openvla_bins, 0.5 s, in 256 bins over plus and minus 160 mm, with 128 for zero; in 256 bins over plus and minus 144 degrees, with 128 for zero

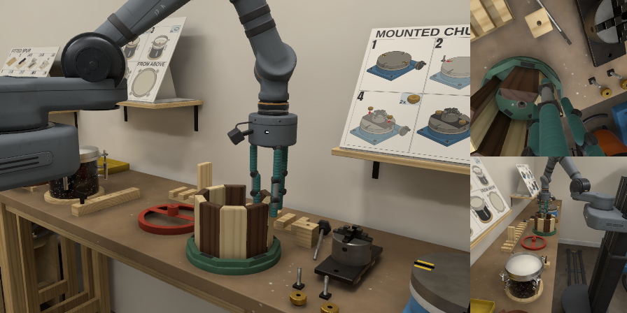R 75 106 871, -1 98 21, 95 8 -30, 42. Base. Camera 414, 1 -98 -22

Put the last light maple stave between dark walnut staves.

126 101 128 128 128 128 83 128 128 128
